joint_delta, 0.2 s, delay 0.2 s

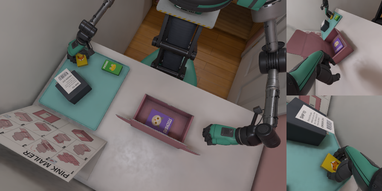R joints -12 28 12 116 3 -79 51, 390 -436 821, -1 1 -100, 65 -76 -1, 50, tips 16 14 125, 21 79 126, 4 78 126, -12 78 122, -28 74 109. L joints 36 39 -13 81 77 -89 -84, 535 295 929, 25 2 -97, -3 100 1, 18, tips 15 -24 124, 15 -70 125, 6 -44 74, -10 -40 66, -22 -39 60. Torso joints 303. Base. Camera 685 61 1696, -26 -12 -96, -39 92 -1

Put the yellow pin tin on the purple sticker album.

R497513509512526494476485t499518497i500488499m501493498r500497499l500500500 Lt500500500i500500500m500500500r500500500l501500500 B500500500
